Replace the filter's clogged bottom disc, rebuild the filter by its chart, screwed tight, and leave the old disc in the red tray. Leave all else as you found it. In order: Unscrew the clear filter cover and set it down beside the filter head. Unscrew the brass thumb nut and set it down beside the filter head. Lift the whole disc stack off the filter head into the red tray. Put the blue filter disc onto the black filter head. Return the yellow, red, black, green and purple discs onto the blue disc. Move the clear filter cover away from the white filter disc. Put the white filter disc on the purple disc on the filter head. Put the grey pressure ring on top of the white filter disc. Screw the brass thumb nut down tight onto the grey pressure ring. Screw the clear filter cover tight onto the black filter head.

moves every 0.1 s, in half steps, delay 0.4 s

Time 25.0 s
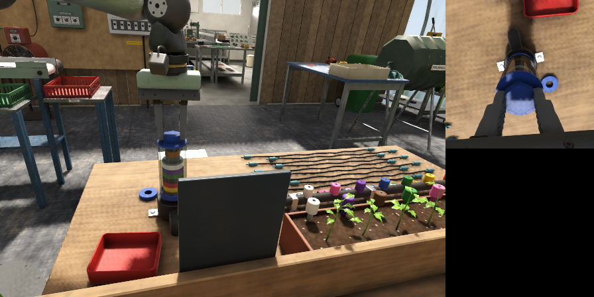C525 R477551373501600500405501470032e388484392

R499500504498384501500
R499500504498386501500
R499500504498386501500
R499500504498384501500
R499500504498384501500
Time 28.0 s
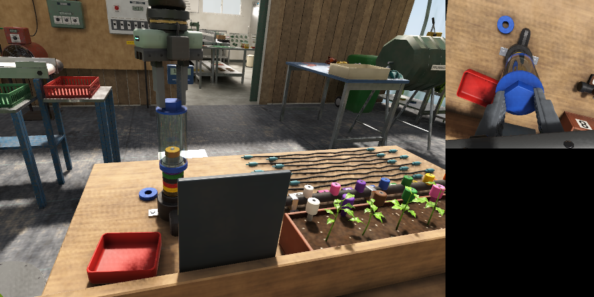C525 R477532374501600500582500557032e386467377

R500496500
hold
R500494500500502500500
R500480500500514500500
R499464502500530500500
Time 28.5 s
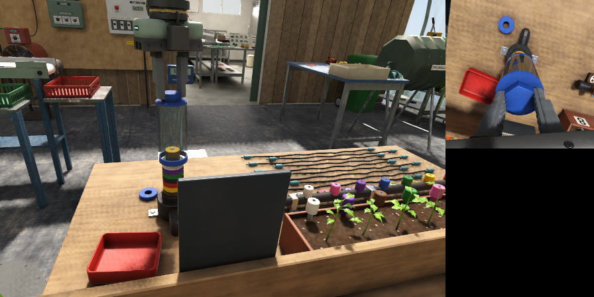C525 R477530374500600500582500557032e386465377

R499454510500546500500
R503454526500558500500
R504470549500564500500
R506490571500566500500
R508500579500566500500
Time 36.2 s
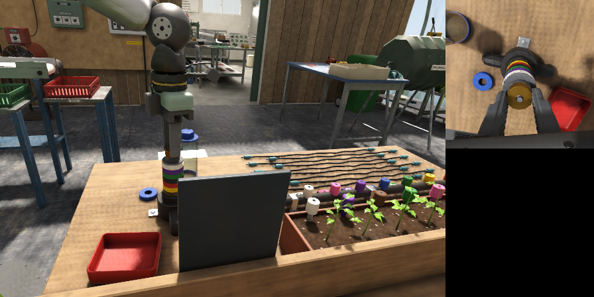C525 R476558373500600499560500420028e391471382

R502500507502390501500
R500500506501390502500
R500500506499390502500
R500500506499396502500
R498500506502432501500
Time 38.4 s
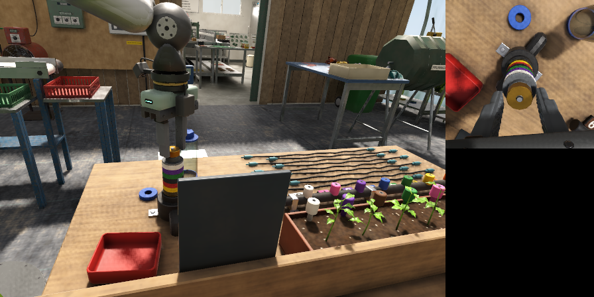C525 R477558373500600500566500575038e390473371

R500500500500612500500
R500502500500610500500
R498500499500610500500
R500500500500612500500
R500500500500612500500
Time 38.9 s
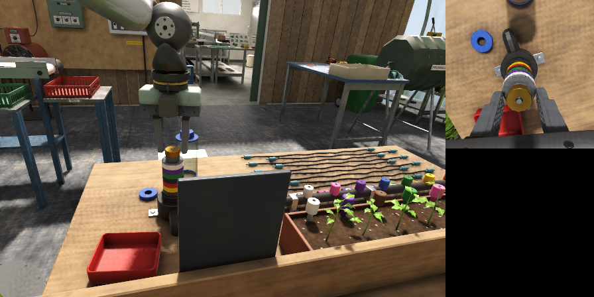C525 R477558374500600500598500481038e391471378

R501500498500612500500
R500498500500612500500
R500500500500612500500
R500502500500610500500
R500500500500610500500
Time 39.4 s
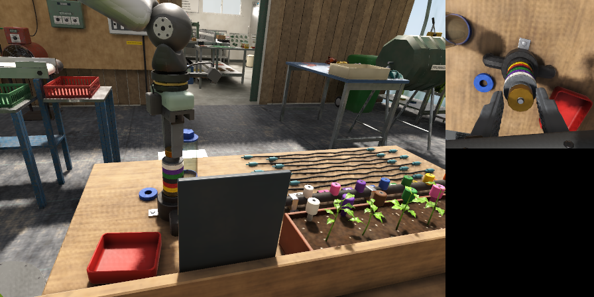C525 R477558373500600500531500405038e392471384

R500500500501612498500
R500500500501612498500
R500500500500612500500
R500500500500610500500
R500500500500610500500
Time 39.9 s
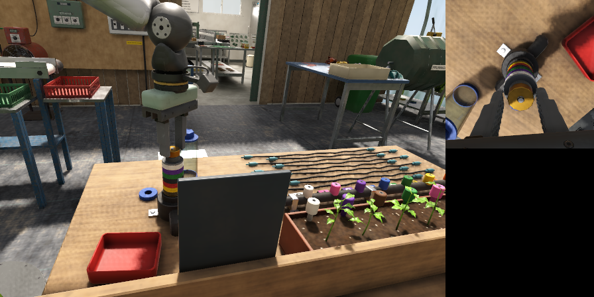C525 R477558374500600500433500426038e393471391

R498500499500612500500
R500500500500612500500
R500500500500612500500
R500500500500612500500
R500502500500610500500
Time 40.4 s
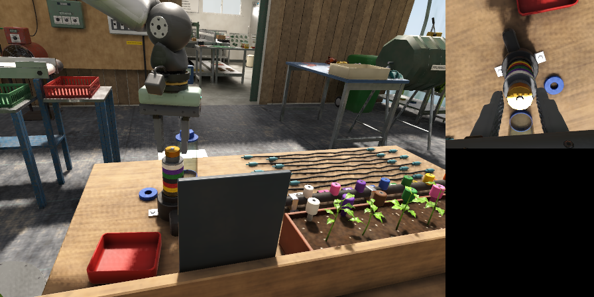C525 R477558374500600500401500512038e393473396

R500500500501596498500
R500500500500556500500
R500500500500518500500
hold
hold
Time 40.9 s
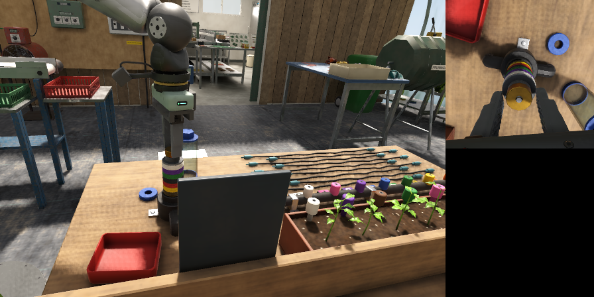C525 R477558373500600500467500594038e395475403

R500500500500498500462
hold
hold
hold
R499500502500486500500
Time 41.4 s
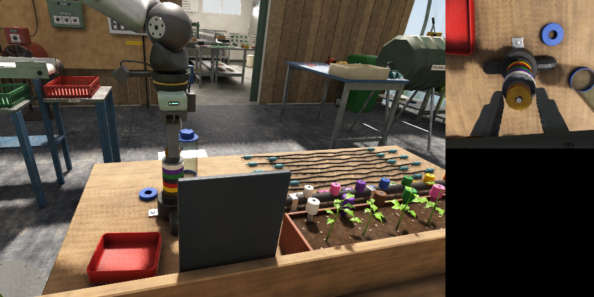C525 R477558374500600500475500597033e395476403

R498500501500444500500
R498500499500406500500
R498500499500390500500
R498500499500386500500
R498500499500386500500
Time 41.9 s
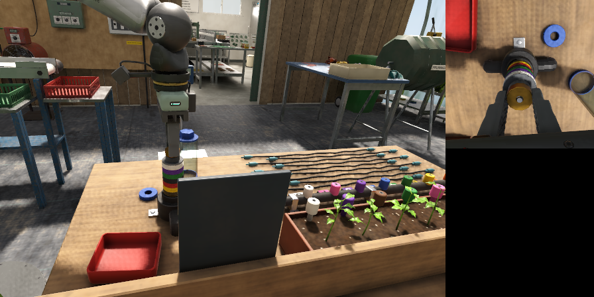C525 R477558373500600500458500591028e395475402

R498500499500388500500
R500500500500388500500
R500500500500388500500
R500500500500388500500
R500500500500388500500
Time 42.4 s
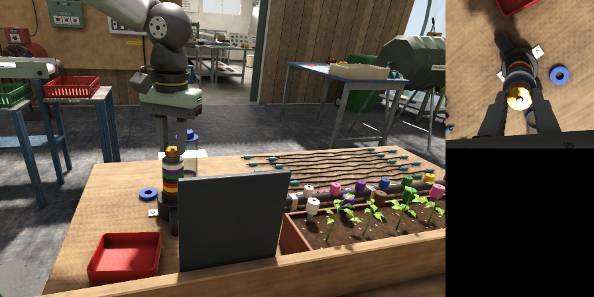C525 R477558373500600500400500508028e393472396

R500500500500388500500
R500500500500390500500
R500500500498390499500
R500500500500388500500
R500500500499388502500
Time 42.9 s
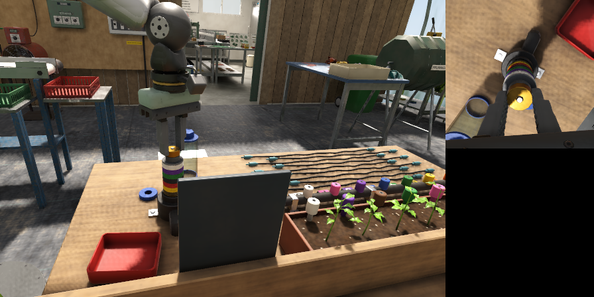C525 R477558373500600500444500417028e392471389

R500500500499388502500
R502500501500388500500
R502500501500390500500
R502500501500388500500
R499500502500388500500
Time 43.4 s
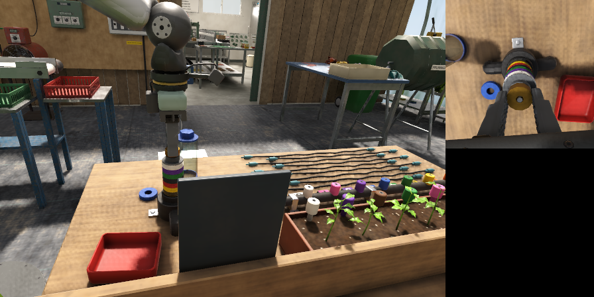C525 R477558373500600500545500411028e391471383

R499500502500388500500
R499500502500388500500
R499500502500388500500
R499500502499390502500
R499500502499390502500
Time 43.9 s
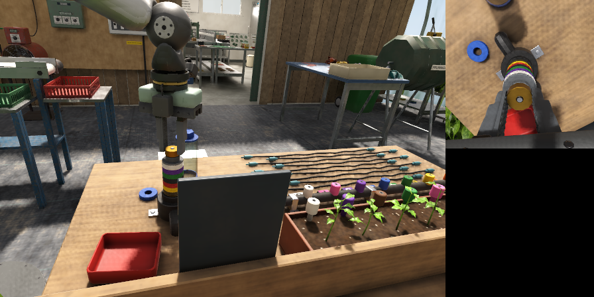C525 R477558373500600500600500495028e391471376

R499500502499402502500
R499500502499444502500
hold
R499500502500498500500
hold
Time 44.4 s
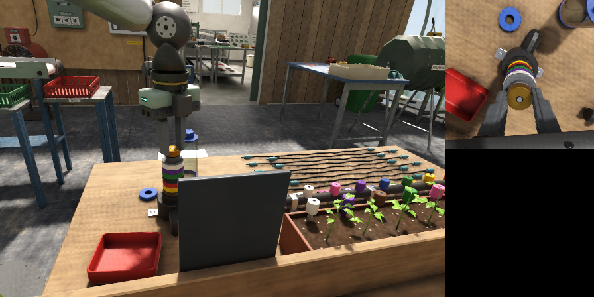C525 R477558373501600500563500577028e390473371

hold
R499500502500500500510
hold
hold
hold
R501500498500514500500
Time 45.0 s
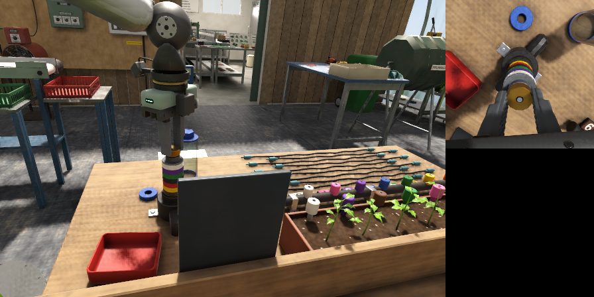C525 R477558373501600500550500586038e390473370

R500500500500556500500
R500500500500594500500
R500500500500610500500
R501498498500612500500
R500498500500612500500
R500500500500612500500
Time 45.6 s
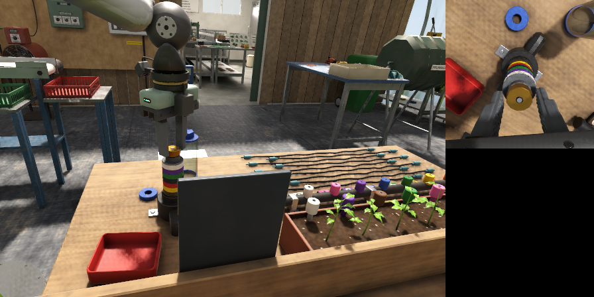C525 R477558374500600500573500569038e390473372

R500502500500610500500
R500500500500610500500
R500500500500612500500
R500500500501612498500
R498500499501610498500
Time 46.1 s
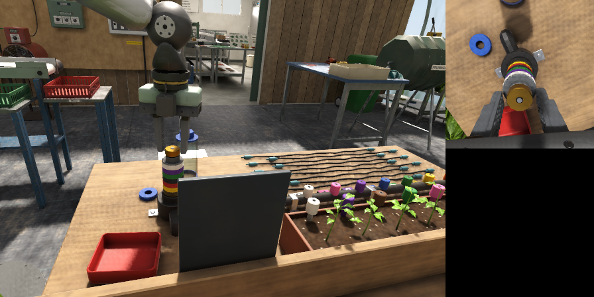C525 R477558373500600500596500470038e391471379

R500498500500610500500
R500500500500612500500
R500502500500612500500
R500500500500612500500
R500500500500612500500
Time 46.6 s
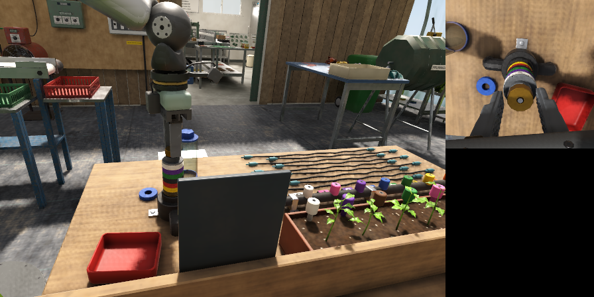C525 R477558373501600500522500402038e392471385

R500500500500610500500
R500500500500610500500
R500500500500612500500
R498500499500612500500
R500500500501610498500
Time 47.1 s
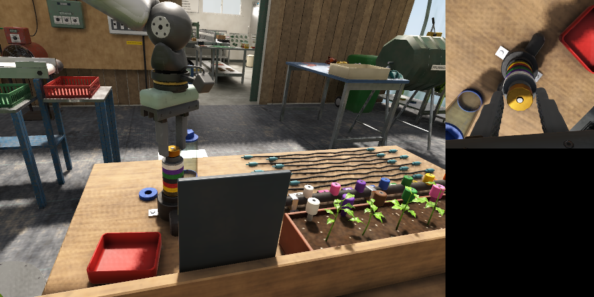C525 R477558373500600500425500434038e393471392

R500500500501612498500
R500500500500612500500
R500500500500610500500
R500502500498610499500
R500500500500598500500
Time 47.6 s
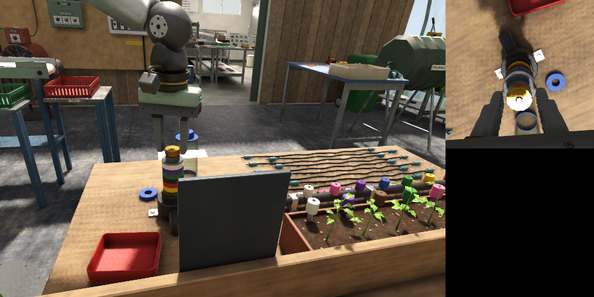C525 R477558373500600500405500532038e394473398

R500500500500556500500
hold
R500500500500502500500
hold
hold
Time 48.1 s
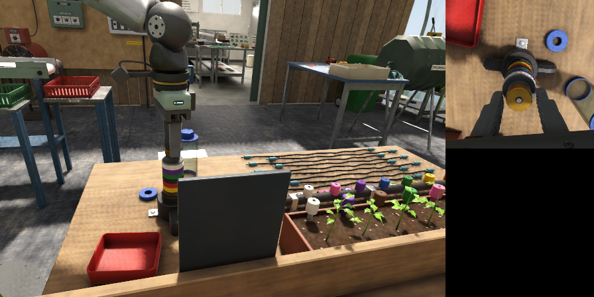C525 R477558373500600500472500596038e395476403

R500500500500498500462
hold
R500500500
hold
R500500500500486500500
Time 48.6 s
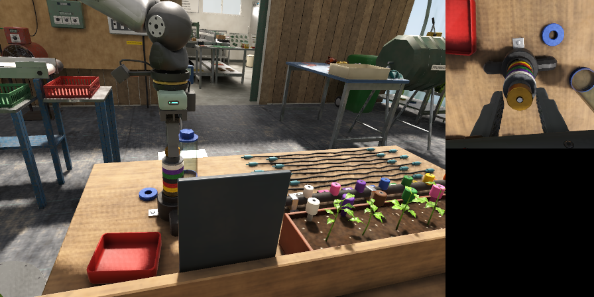C525 R477558373500600500475500597038e395476403

R500500500500444500500
R500502500500406500500
R500502500500392500500
R500502500500390500500
R500502500499388502500
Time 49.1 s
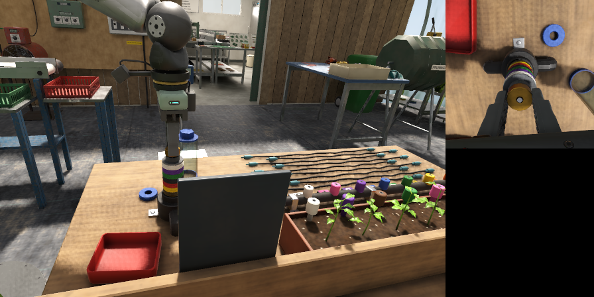C525 R477558373500600500470500595028e395475403

R500502500499388502500
R500502500500388500500
R500502500500388500500
R500502500499388502500
R500502500499388502500
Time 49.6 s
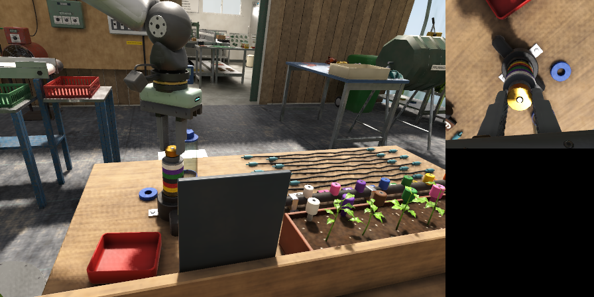C525 R477558373500600500404500529028e394473397

R500502500499390502500
R500502500499390502500
R500500500499388502500
R500500500499388502500
R500500500499388502500
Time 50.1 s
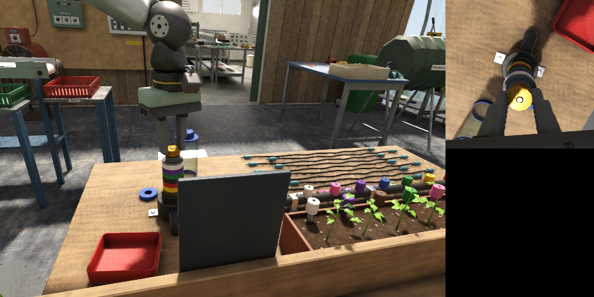C525 R477558373501600500436500423028e392471390

R500500500499388502500
R500500500499388502500
R500500500500388500500
R500500500500390500500
R500500500500390500500
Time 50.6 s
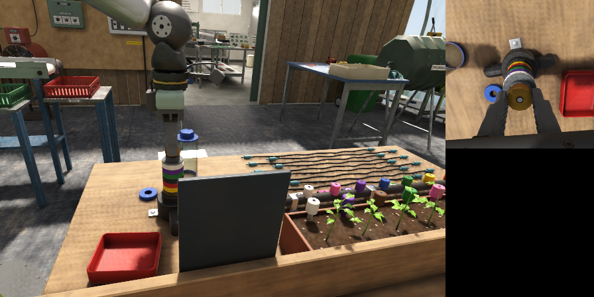C525 R477558373500600500535500406028e391471383

R500500500499388502500
R500500500499388502500
R500500500499388502500
R500500500501388502500
R500500500501390502500
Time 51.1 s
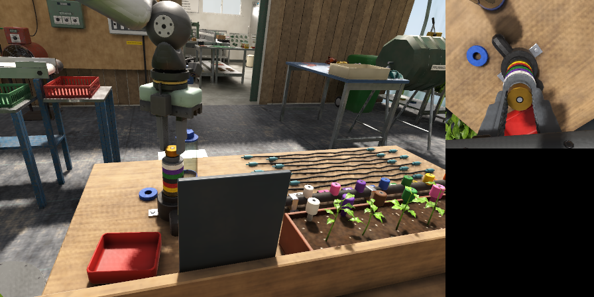C525 R477558373500600500599500485028e391471376

R500500500500404500500
R500500500500444500500
hold
R500500500500498500500
hold
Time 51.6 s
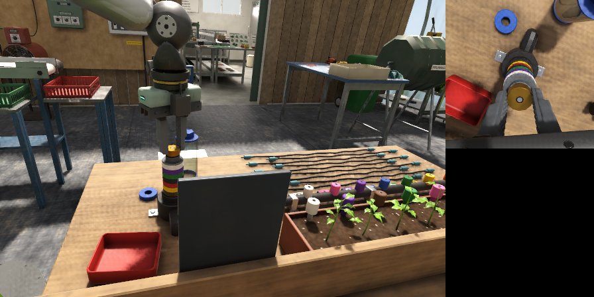C525 R477558373500600500563500578028e390473370

R500500500500500500510
hold
hold
hold
R500500500500514500500
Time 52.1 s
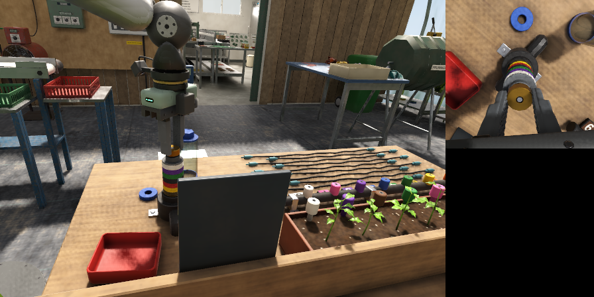C525 R477558373500600500550500586029e390474370

R500502500500556500500
R500500500500594500500
R500500500500610500500
R502498501500612500500
R502500501500612500500
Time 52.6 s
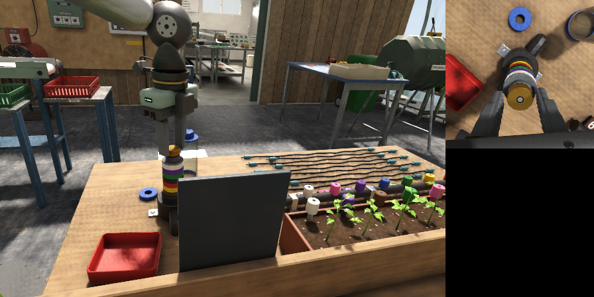C525 R477558373500600500565500576038e390473371

R500500500500612500500
R498500499500610500500
R498500499498610499500
R500500500498612499500
R500500500500612500500
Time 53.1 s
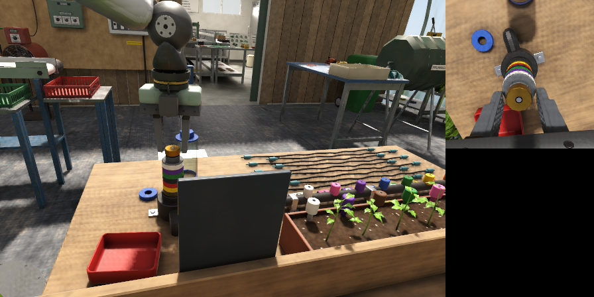C525 R477558373500600500598500481038e391472377

R500500500500612500500
R500500500500610500500
R500500500501610498500
R500500500501612498500
R499500502500612500500
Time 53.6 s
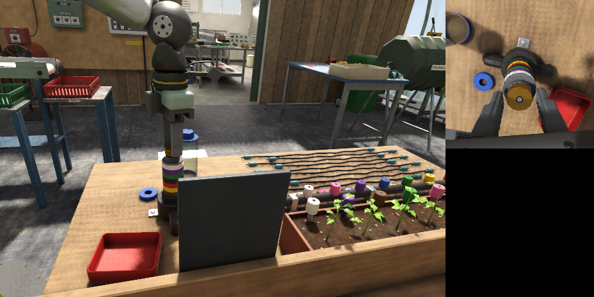C525 R477558373500600500532500405038e392471384

R500500500500612500500
R501500498500612500500
R500500500500612500500
R500502500500610500500
R500500500500610500500
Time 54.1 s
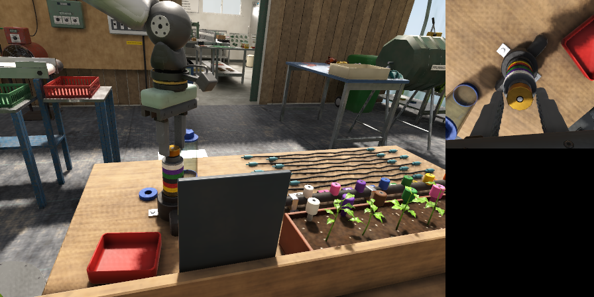C525 R477558373500600500433500426038e392471391

R500500500500610500500
R500500500500612500500
R500500500498612499500
R500500500498612499500
R500502500501612498500
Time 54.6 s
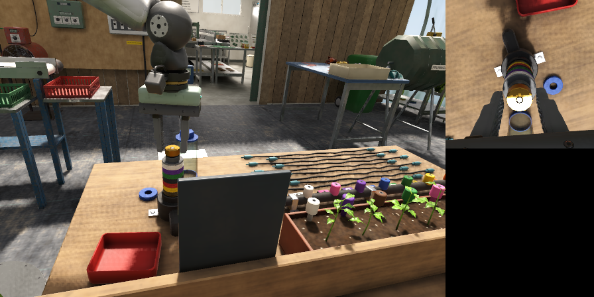C525 R477558373500600500402500522038e394473397

R500500500501598498500
R500500500500554500500
R499500502500516500500
hold
hold
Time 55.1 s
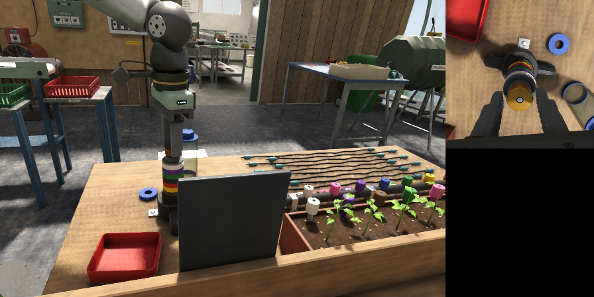C525 R477558373500600500460500592038e395475402

R500500500500500500462
hold
hold
R500500500
R500500500500484500500
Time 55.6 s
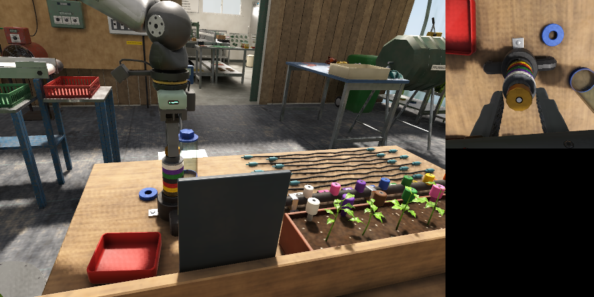C525 R477558373500600500475500597038e395475403

R500500500499442502500
R500500500499406502500
R500500500500392500500
R500500500500390500500
R500500500500388500500
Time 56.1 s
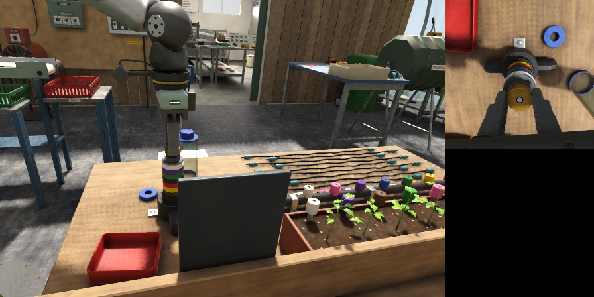C525 R477558373500600500457500590028e395475402

R500500500499388502500
R500500500499388502500
R500500500499388502500
R500500500501390502500
R500500500501390502500
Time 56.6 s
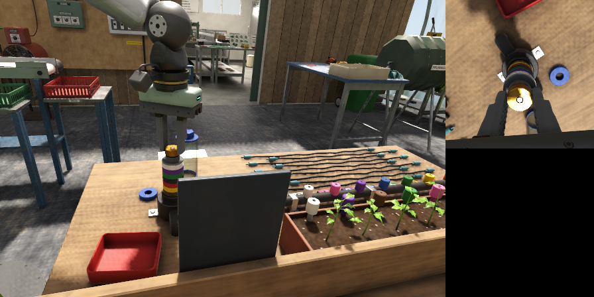C525 R477558373500600499400500508028e393472396

R500500500499388502500
R500500500499388502500
R500500500499388502500
R500500500499388502500
R500500500499388502500
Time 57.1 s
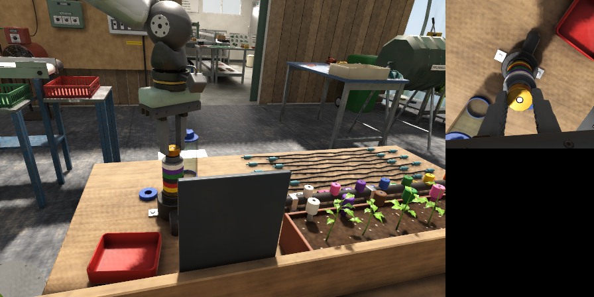C525 R477558373500600500444500417028e392471390

R500500500500388500500
R500500500500390500500
R500500500499388502500
R500500500500388500500
R500500500500388500500
